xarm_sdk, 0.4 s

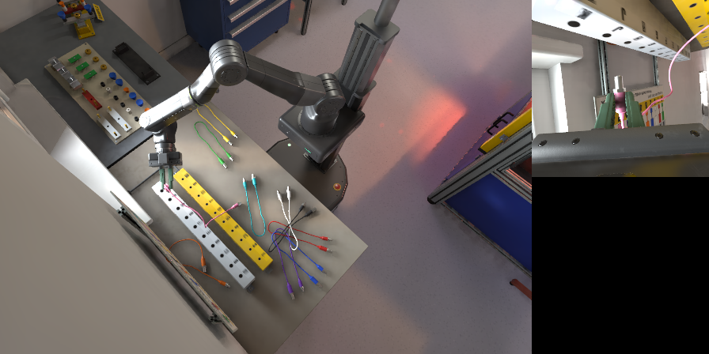R 707 -175 169, 60 72 -35, -76 65 1, 14. Base. Camera 808 355 1302, -31 -25 -92, -71 71 5
arm.set_servo_cartesian([706.6, -174.8, 168.6, 177.9, 69.3, -132.2])
arm.set_gripper_position(110)
base.move(0.0, 0.0, 0.0)

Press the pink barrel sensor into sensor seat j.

arm.set_servo_cartesian([717.8, -177.0, 116.9, 179.3, 70.8, -131.3])
arm.set_gripper_position(0)
base.move(0.0, 0.1, 0.0)
